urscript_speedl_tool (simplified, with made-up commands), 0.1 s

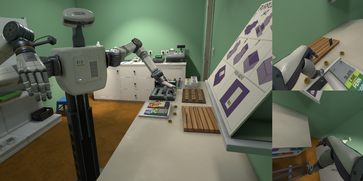R -330 176 596, 0 100 0, 64 0 -77, 96, tips 15 -12 123, 21 106 124, 4 106 125, -13 107 122, -28 104 102. L 227 453 1238, -1 90 -43, -79 26 56, 31, tips 15 -15 124, 15 -78 125, 6 -43 74, -10 -40 66, -22 -39 60. Base. Camera 559, -1 29 96, 100 5 0

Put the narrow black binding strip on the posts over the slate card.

right: speedl(in_tool([0.000, 0.000, 0.000, 0.00, 0.00, 0.00]), a=5)
right: rq_move(0)
right: set_thumb([0.000, 0.000, 0.000])
right: set_index([0.000, 0.000, 0.000])
right: set_middle([0.000, 0.000, 0.000])
right: set_ring([0.000, 0.000, 0.000])
right: set_little([0.000, 0.000, 0.000])
left: speedl(in_tool([0.095, -0.132, 0.056, 0.11, -0.79, 1.03]), a=5)
left: rq_move(173)
left: set_thumb([0.000, 0.000, 0.000])
left: set_index([0.000, 0.000, 0.000])
left: set_middle([0.000, 0.000, 0.000])
left: set_ring([0.000, 0.000, 0.000])
left: set_little([0.000, 0.000, 0.000])
set_base([0.000, 0.000, 0.00])
